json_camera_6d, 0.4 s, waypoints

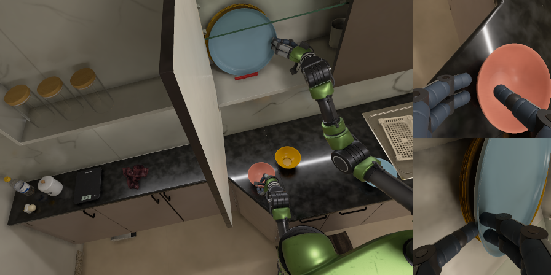R 272 -376 1080, -69 -57 45, -72 47 -51, 2, tips 0 -12 145, 12 5 146, -12 8 147. L 286 249 1434, -19 19 96, 16 -96 23, 26, tips 0 22 146, 12 -21 147, -12 -21 147. Base. Camera 1474, -18 -53 -83
{"right": {"position": [0.272, -0.376, 1.080], "rotation": [-0.078, 0.680, 0.729, -0.720, 0.467, -0.513], "gripper": 0.002, "thumb": [0.000, -0.012, 0.145], "index": [0.012, 0.005, 0.146], "middle": [-0.012, 0.008, 0.147]}, "left": {"position": [0.286, 0.249, 1.434], "rotation": [-0.968, -0.200, -0.153, 0.163, -0.961, 0.225], "gripper": 0.026, "thumb": [0.000, 0.022, 0.146], "index": [0.012, -0.021, 0.147], "middle": [-0.012, -0.021, 0.147]}, "base": [0.000, 0.000, 0.000]}

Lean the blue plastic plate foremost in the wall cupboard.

{"right": {"position": [0.273, -0.376, 1.080], "rotation": [-0.076, 0.681, 0.728, -0.721, 0.467, -0.512], "gripper": 0.046, "thumb": [0.000, -0.037, 0.146], "index": [0.012, 0.033, 0.146], "middle": [-0.012, 0.034, 0.146]}, "left": {"position": [0.285, 0.249, 1.435], "rotation": [-0.968, -0.200, -0.153, 0.163, -0.960, 0.226], "gripper": 0.026, "thumb": [0.000, 0.022, 0.146], "index": [0.012, -0.021, 0.147], "middle": [-0.012, -0.021, 0.147]}, "base": [0.000, 0.000, 0.000]}
